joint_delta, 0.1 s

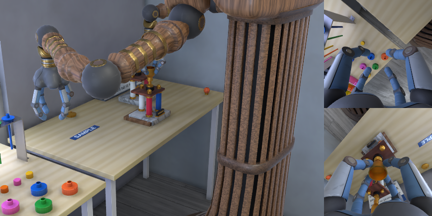R joints 43 85 -96 122 82 -88 66, 557 -115 259, 0 0 -100, 97 23 0, 47, tips 0 -34 178, 33 0 178, -1 33 178, -33 0 178. L joints 100 77 -90 123 79 -97 112, 446 560 268, 0 0 -100, 0 -100 0, 69, tips 0 45 179, 44 0 179, 0 -44 179, -44 0 179. Torso joints 382. Base. Camera -778 1442 874, 58 -72 -37, -77 -63 2

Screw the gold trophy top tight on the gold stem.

R500490508499497487728486t500512495i480501490m500481491r518499492 L500500499500499500500501t500501500i501500500m500499500r500500500 B500500500
